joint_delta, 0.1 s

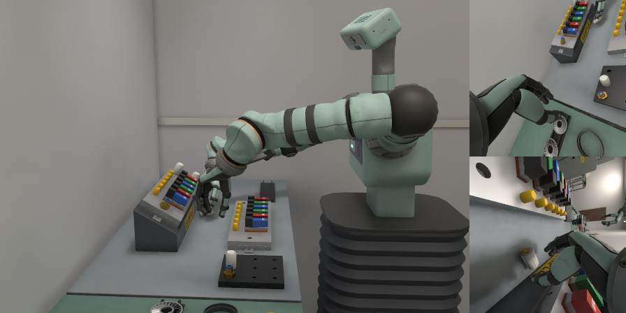R joints 47 42 -37 80 115 -78 -78, 543 -149 49, 46 19 -87, -43 90 -4, 49, tips 12 8 104, 18 70 106, 4 70 105. L joints 90 105 -93 108 128 -49 -5, 452 398 218, 0 0 -100, -86 51 0, 25, tips 13 -21 105, 18 -58 105, 3 -58 105. Torso joints 310. Base. Camera 344 1320 549, 7 -97 -22, -100 -7 0

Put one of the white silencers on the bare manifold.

R496496499497495504494494t501505500i500496500m500495500 L500500500500500500500501t500500499i500500500m500499500 B500500500
